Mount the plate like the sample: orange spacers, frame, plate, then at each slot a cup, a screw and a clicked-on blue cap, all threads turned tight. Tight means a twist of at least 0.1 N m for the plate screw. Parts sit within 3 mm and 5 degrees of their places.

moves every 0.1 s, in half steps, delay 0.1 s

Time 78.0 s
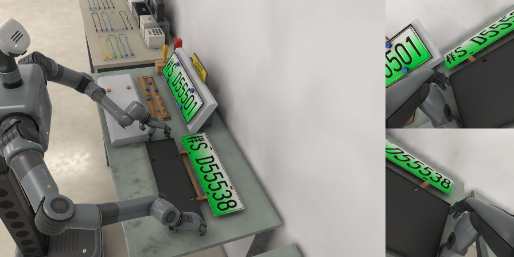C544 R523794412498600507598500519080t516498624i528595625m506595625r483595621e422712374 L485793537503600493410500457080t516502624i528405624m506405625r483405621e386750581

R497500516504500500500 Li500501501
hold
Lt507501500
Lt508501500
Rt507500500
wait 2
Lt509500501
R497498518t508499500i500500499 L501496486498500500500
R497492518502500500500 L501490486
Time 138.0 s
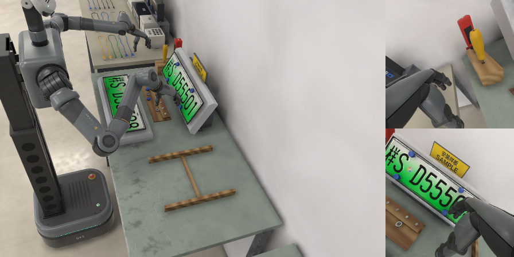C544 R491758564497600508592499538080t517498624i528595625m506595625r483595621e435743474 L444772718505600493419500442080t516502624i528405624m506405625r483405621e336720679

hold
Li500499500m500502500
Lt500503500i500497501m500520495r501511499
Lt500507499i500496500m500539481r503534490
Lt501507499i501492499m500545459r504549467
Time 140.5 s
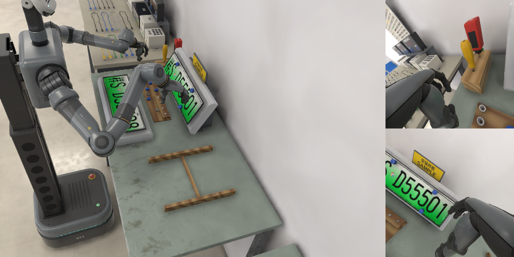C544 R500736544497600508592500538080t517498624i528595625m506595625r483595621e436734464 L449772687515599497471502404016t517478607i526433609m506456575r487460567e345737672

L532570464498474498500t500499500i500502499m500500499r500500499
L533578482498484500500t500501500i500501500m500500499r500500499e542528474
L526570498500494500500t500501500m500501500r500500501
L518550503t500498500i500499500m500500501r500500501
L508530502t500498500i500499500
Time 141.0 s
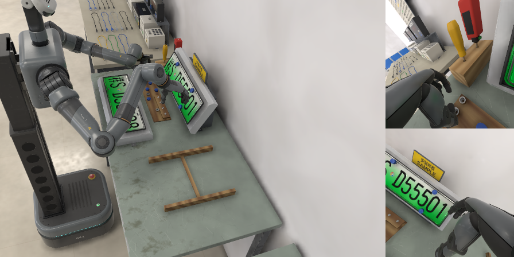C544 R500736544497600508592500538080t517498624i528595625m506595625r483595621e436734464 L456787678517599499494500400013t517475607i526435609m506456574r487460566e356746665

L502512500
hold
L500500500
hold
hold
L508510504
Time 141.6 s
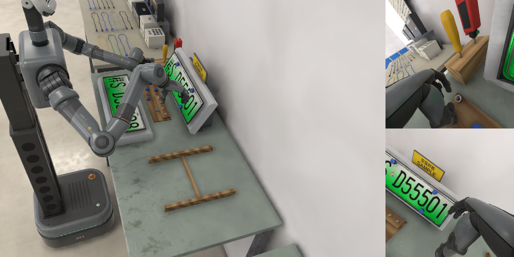C544 R500736544497600508592500538080t517498624i528595625m506595625r483595621e436734464 L458793678517598499494500400012t517474607i526434609m506456575r487460567e357747664

L515522509
L515524509
L510520505
L504516500
L502514500
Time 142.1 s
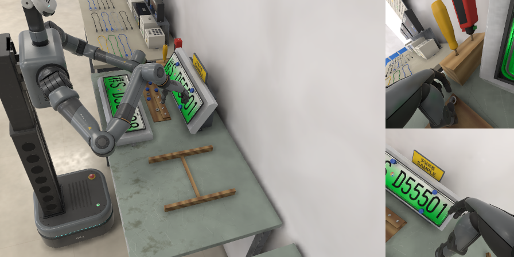C544 R500736544497600508592500538080t517498624i528595625m506595625r483595621e436734464 L461798680517599499494500400012t517474607i526434609m506456575r487460567e360748663

hold
hold
L500500498
Lt500495500i500505500
hold
Li500505500
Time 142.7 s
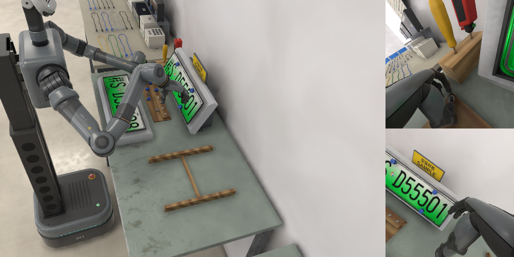C544 R500736544497600508592500538080t517498624i528595625m506595625r483595621e436734464 L461799680517598499494500400011t517473607i526435609m506456575r487460567e360748662

Li500505500
Lt500499500
Lt500503500i500501500
Lt500500499i500502498m500500498r500500499
Lt501498499i500503498m500500497r500500497
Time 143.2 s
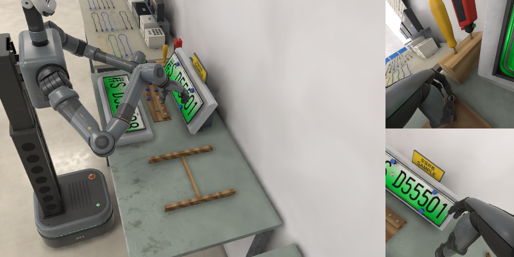C544 R500736544497600508592500538080t517498624i528595625m506595625r483595621e436734464 L461799680517598499494500400005t517470608i525441609m506456575r487460567e360748662

Lt501496499i500504498m500500497
Lm500500497r500500497
Lt500496499m500500497r500500497
Lm500500497r500500497
Lm500500497r500500497
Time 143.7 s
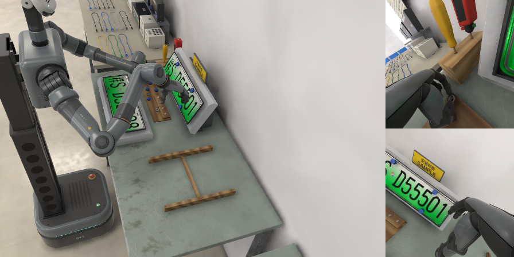C544 R500736544497600508592500538080t517498624i528595625m506595625r483595621e436734464 L461799680517598499494500400005t517470607i525441609m506456571r487460563e360748662

L498496500
L496488502m500500497r500499498
L492478500
L486470495e489490511
L480460493m500499499r500499499e483488515
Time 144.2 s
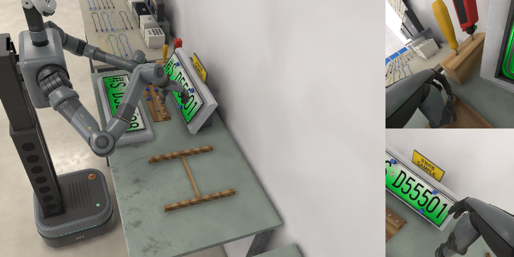C544 R500736544497600508592500538080t517498624i528595625m506595625r483595621e436734464 L460797680517598499494500400005t517470608i525441609m506456566r487459559e359748663

L477448491e481488515
L469438484e477488515
L462430470500504500500e471486514
L457442449500510500500
L454466427500516502500
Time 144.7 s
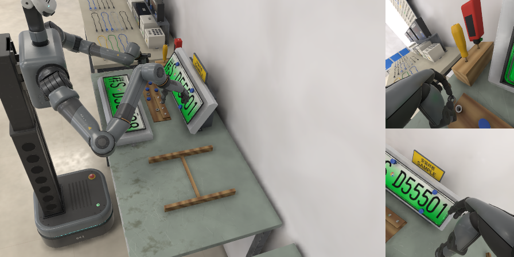C544 R500736544497600508592500538080t517498624i528595625m506595625r483595621e436734465 L453782675518598499493500400005t517470608i525441609m506455565r487458558e353745667

L455486411500520502500
L457496407500522500500
L460500405498522500500e476506497
L460500405498522502500e482506495
L463500412498520502500e488508493
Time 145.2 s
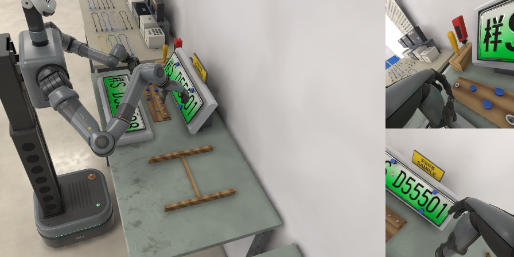C544 R500736544497600508592500538080t517498624i528595625m506595625r483595621e436734465 L441777653517598496475501403005t517470608i525441609m506455565r487458558e344746666

L467502422498518500500
L475500442500514500500
L484500463500508500500
L491500479498504500500
hold
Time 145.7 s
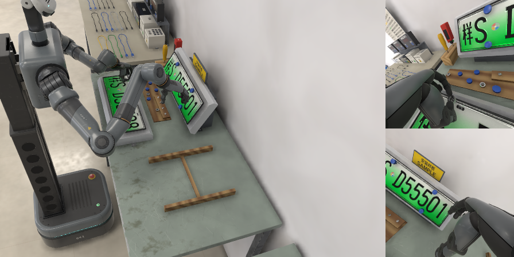C544 R500736544497600508592500538080t517498624i528595625m506595625r483595621e436734465 L433777634517598494461501408005t517470608i525441609m506455565r487458558e342748665

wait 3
L500500500
hold
hold
L502510498500500506500
L506522496497500510500
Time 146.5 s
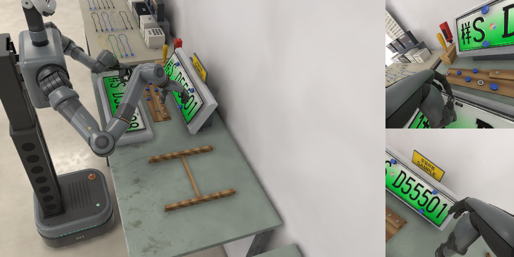C544 R500736544497600508592500538080t517498624i528595625m506595625r483595621e436734464 L433778633516598493461500408005t517470608i525441609m506455565r487458558e342748664

L508526496497500512500
L506522496497502510500
L502518498
L500512500
L500510500
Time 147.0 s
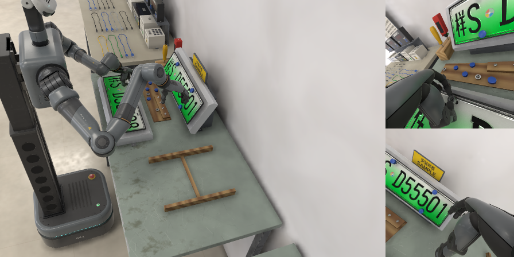C544 R500736544497600508592500538080t517498624i528595625m506595625r483595621e436734464 L434784633508599491460495408005t517470608i525441609m506455565r487458558e345750663

L500508500
hold
hold
Lt501496498i500503499
hold
hold
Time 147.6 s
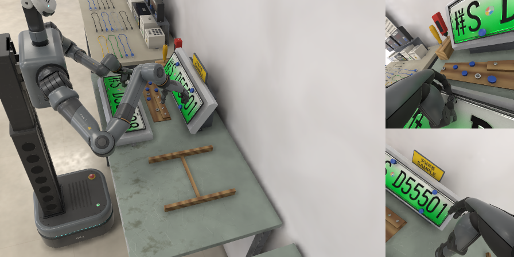C544 R500736544497600508592500538080t517498624i528595625m506595625r483595621e436734464 L434785633508599491460495408005t517470608i525441609m506455565r487458558e344750663

Lt501498499i500502499
Lt500500501i500500499
Lt500501500i500499500
Lt500502500i500498500
Lt500503500i500497500
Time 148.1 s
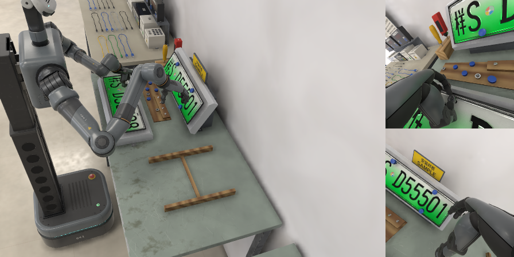C544 R500736544497600508592500538080t517498624i528595625m506595625r483595621e436734464 L434785633508599491460495408005t517470608i525441608m506455565r487458558e344750663

Li501495500m500501504r500501503
Lt500501500m500501506r500501505
Lm500501507r500501505
Lm500500505r500501505
Lm500500503
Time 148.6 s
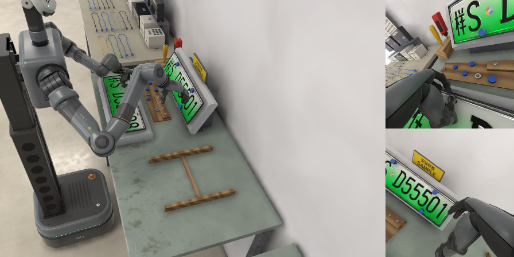C544 R500736544497600508592500538080t517498624i528595625m506595625r483595621e436734464 L434785633508599491460495408010t517473608i526436608m506456571r487459563e344750663

Lm500500502
Lr500500501
hold
L502496504500498500500
L503486510502498502500
L512486531504496502500t500501500i500498500e511488511
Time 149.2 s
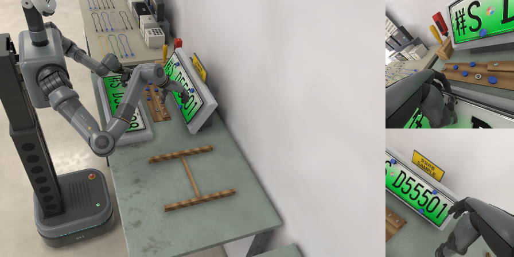C544 R500736544497600508592500538080t517498624i528595625m506595625r483595621e436734464 L434785633508599491461495408010t517473608i526436608m506456575r487460566e344750663

L523492557504492502500e511482515
L529498578506488504500e511482515
L533500586508488504500e515482513
L535502590508488504500e519484513
L535500590508486504500e521484511
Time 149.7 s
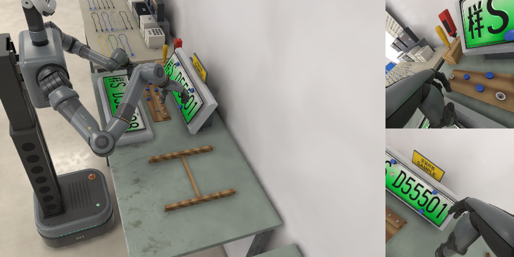C544 R500736544497600508592500538080t517498624i528595625m506595625r483595621e436734464 L441783651505600497469499405012t517473607i526434609m506456575r487460566e348746666

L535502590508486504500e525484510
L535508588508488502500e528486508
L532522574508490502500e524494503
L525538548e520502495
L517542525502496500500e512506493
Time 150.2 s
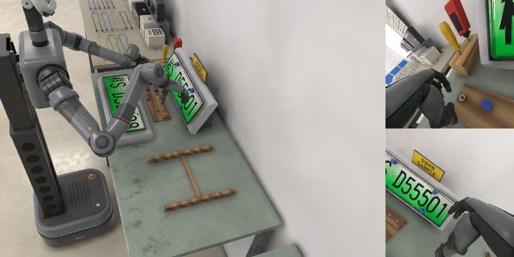C544 R500736544497600508592500538080t517498624i528595625m506595625r483595621e436734465 L450786674501600503480503402012t517474607i526434609m506456575r487460566e355743668

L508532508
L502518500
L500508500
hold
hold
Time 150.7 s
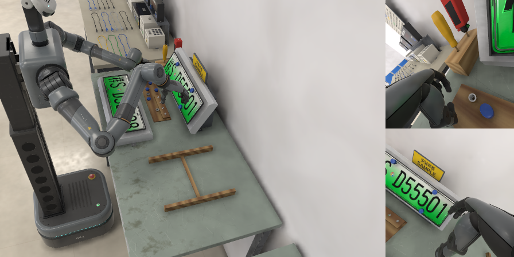C544 R500736544497600508592500538080t517498624i528595625m506595625r483595621e436734465 L451792676501600504481504402012t517474607i526434609m506456575r487460566e357744667

L500500498
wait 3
L502500498500506500500
L504500496500514500500
L506500494500522500500
L508500492500526500500
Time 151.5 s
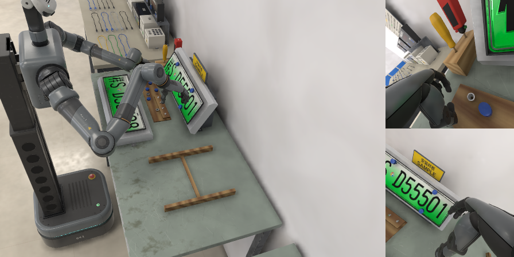C544 R500736544497600508592500538080t517498624i528595625m506595625r483595621e436734465 L452792675501600503476504403012t517474607i526434609m506456575r487460566e356744667

L511500489500530500500
L513500489500534500500
L513500491500534500500
L511500491500534500500
L511500491500532498500
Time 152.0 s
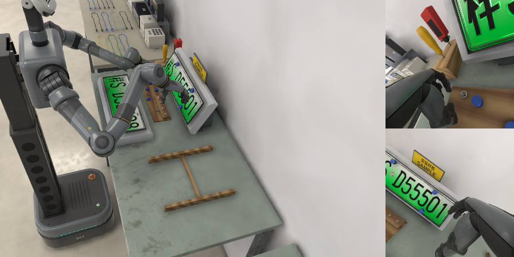C544 R500736544497600508592500538080t517498624i528595625m506595625r483595621e436734465 L455792673502600503450504414012t517474607i526434609m506456575r487460566e353741670

L511500491500532498500e489480513
L511500491500528500500
L508498492498522500500
L506498496498516500500
L504500498500510500500
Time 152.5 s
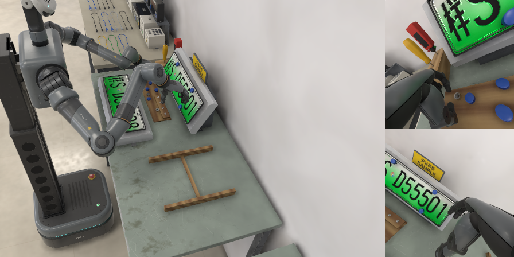C544 R500736544497600508592500538080t517498624i528595625m506595625r483595621e436734465 L458792670503600503428504430012t517474607i526434609m506456575r487460566e350737672

hold
hold
hold
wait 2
L510510505
L518522507
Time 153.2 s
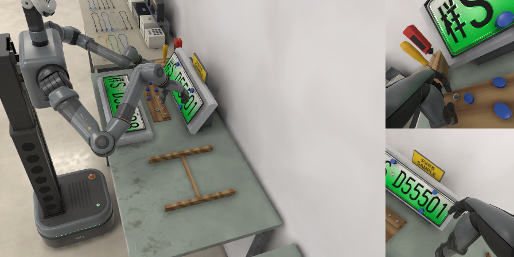C544 R500736544497600508592500538080t517498624i528595625m506595625r483595621e436734465 L459792670503600502425504434012t517474608i526434609m506456575r487460566e350736673

L518524505
L510522503
L504518502
L500514500
hold
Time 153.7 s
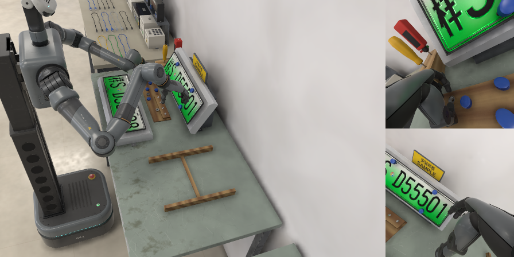C544 R500736544497600508592500538080t517498624i528595625m506595625r483595621e436734465 L462798671503600502425504434012t517474607i526434609m506456575r487460566e353739671

hold
hold
Lt500495500i499504500
hold
Li500504500
Li499505500
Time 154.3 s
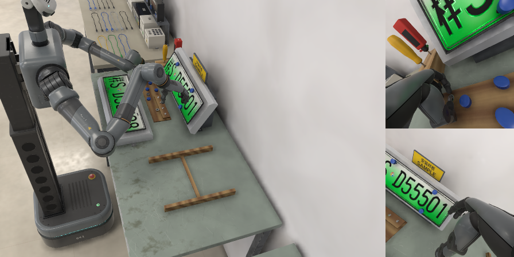C544 R500736544497600508592500538080t517498624i528595625m506595625r483595621e436734465 L462799671503600502425504434007t517470608i525436609m506456575r487460566e353740670

hold
Lt500499500i500504500
Lt500501499i500501499
Lt501499498i500502498m500500497r500500498
Li500502498r500500497
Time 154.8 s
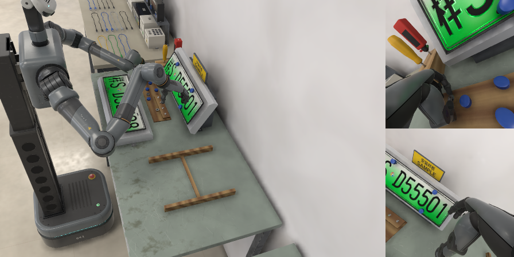C544 R500736544497600508592500538080t517498624i528595625m506595625r483595621e436734465 L462799671503600502425504434004t517470607i525441609m506456575r487460566e353740670

Lt501496499i500503499m500500497
Lm500500497r500500497
Lm500500497r500500497
Lm500500497
L500496500t500497499i500504498m500500497r500500497
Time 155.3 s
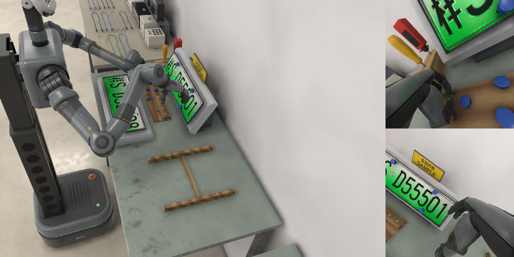C544 R500736544497600508592500538080t517498624i528595625m506595625r483595621e436734465 L462799671503600502425504434004t517469607i525440609m506456569r487460561e353740670

L500488500
L494478500t500496499m500500497r500499498
L486468497
L478458493
L475446490
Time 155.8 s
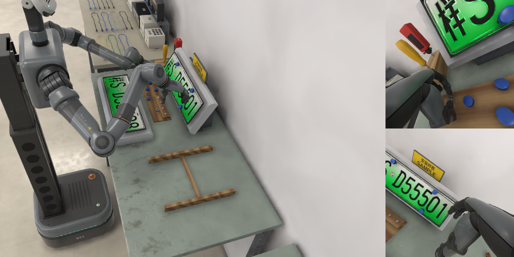C544 R500736544497600508592500538080t517498624i528595625m506595625r483595621e436734465 L460793671503600502425504434004t517469608i525441609m506456565r487459559e352738672

L475436480500502500500e479468519
L474432462500504500500e483468517
L480442437500508500500
L489470413498512502500
L498490400500512502500
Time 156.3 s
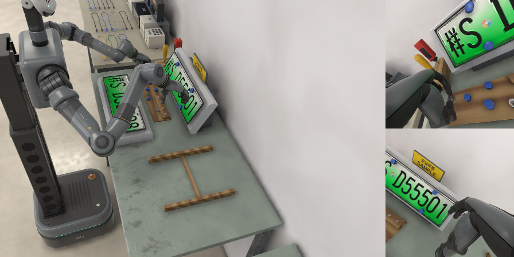C544 R500736544497600508592500538080t517498624i528595625m506595625r483595621e436734465 L454778660504600503422505437004t517469608i525441609m506456565r487459559e347731675

L502498396500514500500
L504500396500514500500e537526482
L502500396500514500500e543524479
L502498396498514500500e546528475
L502500394498514500500e548530471
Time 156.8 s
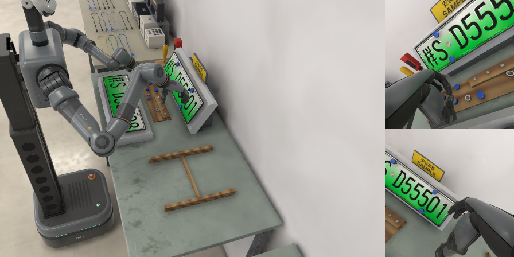C544 R500736544497600508592500538080t517498624i528595625m506595625r483595621e436734465 L454777635504600502416504446004t517469608i525441609m506456565r487459559e356738671

L502500396500514500500e550528467
L502498396500514500500e552526463
L502500396498514500500e553524459
L502500396498514500500e553522455
L502500398500514500500e553518451
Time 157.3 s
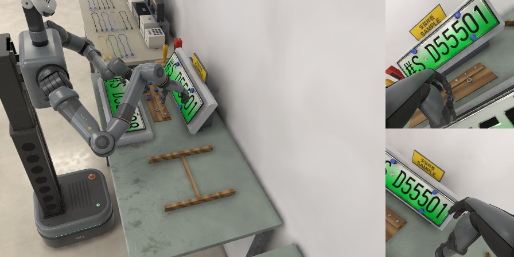C544 R500736544497600508592500538080t517498624i528595625m506595625r483595621e436734465 L455777603504600501409504459004t517469608i525441609m506456565r487459559e369746661

L500500398500514500500e553516447
L502500404500514500500e549514449
L501500416500512500500e543510452
L500500436500508500500
L500500460498506500500
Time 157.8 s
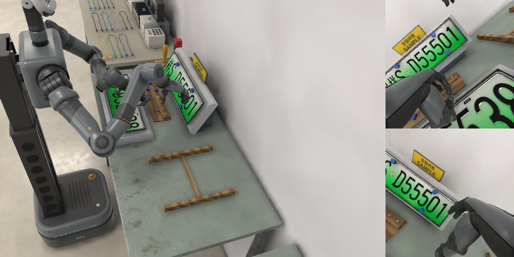C544 R500736544497600508592500538080t517498624i528595625m506595625r483595621e436734465 L455778578504600501405504470004t517469608i525441609m506456565r487459559e383750647

L499498478498504500500
hold
L500500500
hold
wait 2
L502512500498500504500
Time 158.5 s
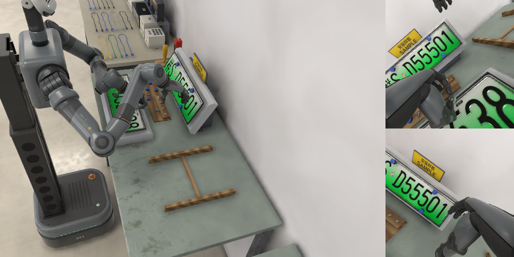C544 R500736544497600508592500538080t517498624i528595625m506595625r483595621e436734465 L455778574504600501404504472004t517469608i525441609m506456565r487459559e386751644

L502526500498500508500
L502526500498500508500
L502520498498500506500
L502516500
L500512500
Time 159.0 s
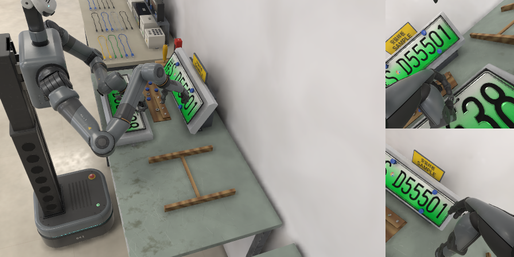C544 R500736544497600508592500538080t517498624i528595625m506595625r483595621e436734465 L456783574499600499404498471004t517469608i525441609m506456565r487459559e385752643

L498508500
L498506500
L500504500
hold
hold
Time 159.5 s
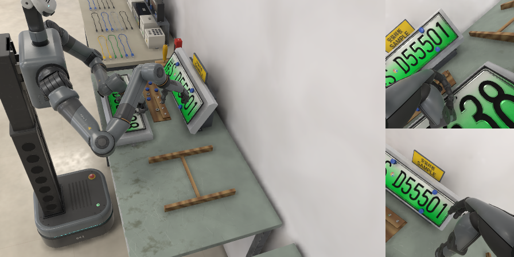C544 R500736544497600508592500538080t517498624i528595625m506595625r483595621e436734465 L456785574498600499404498471004t517469608i525441609m506456565r487459559e384752643

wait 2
Lt501498499i500502499
Lt500500499i500501500
Lt500501500i500499500
Lt500502500i500498500
Lt500503500i500497500
Li500495500m500500504r500501504
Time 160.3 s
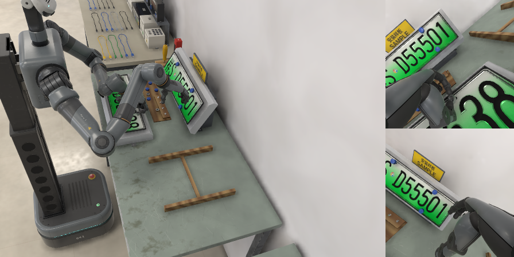C544 R500736544497600508592500538080t517498624i528595625m506595625r483595621e436734465 L456785574498600499404498471005t517470607i525440609m506456565r487459559e384752643

Lm500500506r500501505
Lm500500506r500501506
Lm500500506r500500504
Lr500500503
hold
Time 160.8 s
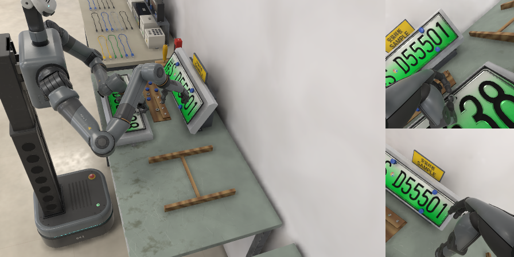C544 R500736544497600508592500538080t517498624i528595625m506595625r483595621e436734465 L456785574498600499404498471010t517472607i526435609m506457571r487460564e384752643

hold
L502492504500504500500
L504484506500510498500t500501500i500499500
L509488515502520498500
L515496521504530496500e496474540
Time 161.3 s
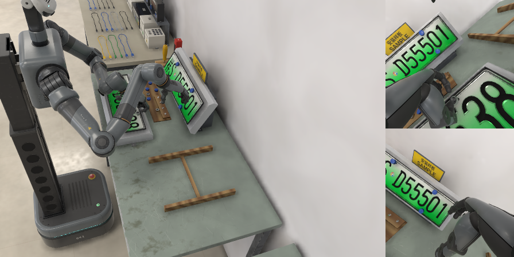C544 R500736544497600508592500538080t517498624i528595625m506595625r483595621e436734465 L457783574499600499403499477010t517473607i526435609m506457574r487460566e384751644

L517500525504536496500e491470546
L517500525502538496500e487470545
L519500525502538494500
L519500525502538494500
L517500525502538496500
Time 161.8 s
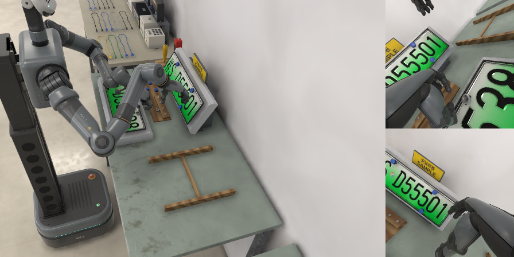C544 R500736544497600508592500538080t517498624i528595625m506595625r483595621e436734464 L462783581503600502401503511011t517473607i526434609m506457574r487460566e382744655

L517500525502538496500
L519500525502538494500
L518500527504538494500
L518500527504536494500
L518500527502536496500
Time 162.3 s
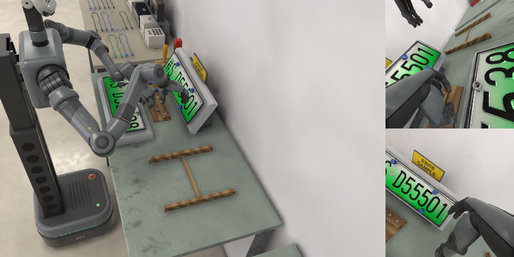C544 R500736544497600508592500538080t517498624i528595625m506595625r483595621e436734465 L467783588509600504411506545011t517473607i526434609m506457574r487460566e380735663

L516500527502538496500
L517500525502538494500
L519502525504538494500
L518502527504538496500
L518502527504538496500
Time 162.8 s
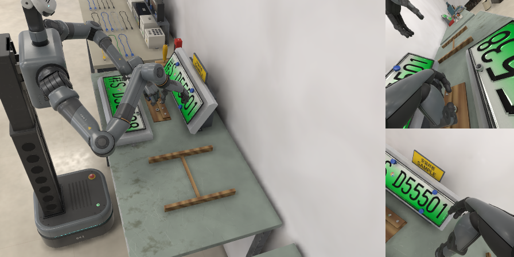C544 R500736544497600508592500538080t517498624i528595625m506595625r483595621e436734465 L472783595514599503433508574011t517473607i526434609m506457574r487460566e381724668

L518504527504536496500
L521524523502530496500
L519544519502522496500
L513546511502512498500
L508532504
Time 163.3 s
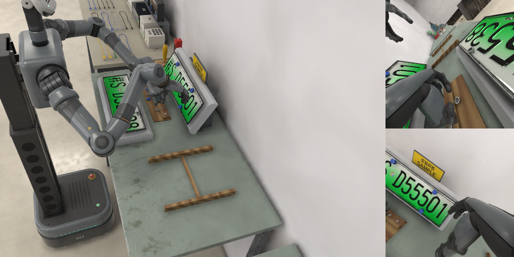C544 R500736544497600508592500538080t517498624i528595625m506595625r483595621e436734465 L477788600518598501455508589011t517473607i526434609m506457574r487460566e387717668

L502516500
L500504502500500500500
hold
hold
hold
L507510488
